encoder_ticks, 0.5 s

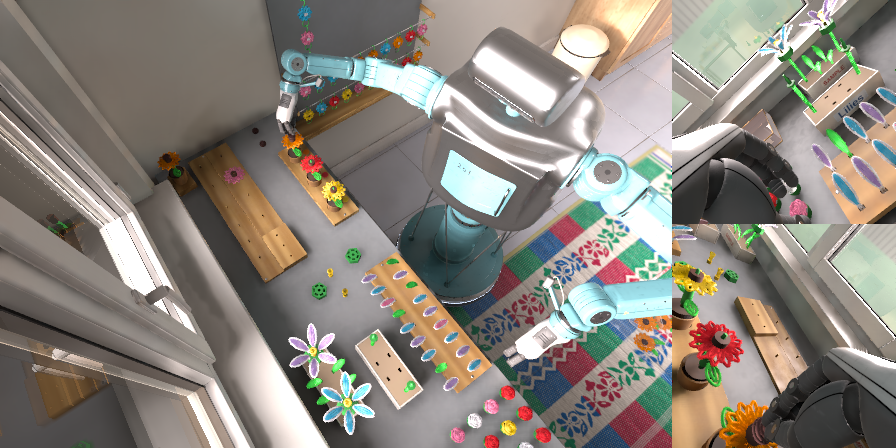R joints -29 44 71 100 85 -87 -44, 267 -604 165, 0 1 -100, 97 22 0, 0, tips 15 42 124, 24 49 125, 6 48 125. L joints 78 81 -71 128 63 -58 39, 471 312 202, 0 0 -100, -97 25 0, 28, tips 15 -25 124, 24 -68 126, 6 -68 125. Torso joints 228. Base. Camera 880 120 1248, -35 -31 -88, -62 78 -3
1720,2548,2853,3191,3020,1062,1547,0,15,42,124,24,49,125,6,48,125,2936,2973,1241,3509,2762,1384,2489,28,15,-25,124,24,-68,126,6,-68,125,228,0,0,2048

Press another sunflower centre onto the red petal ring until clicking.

1715,2561,2875,3195,3027,1046,1566,0,15,37,124,26,58,126,8,60,125,2936,2973,1241,3509,2762,1384,2489,28,15,-25,125,24,-68,126,6,-68,125,228,0,0,2048
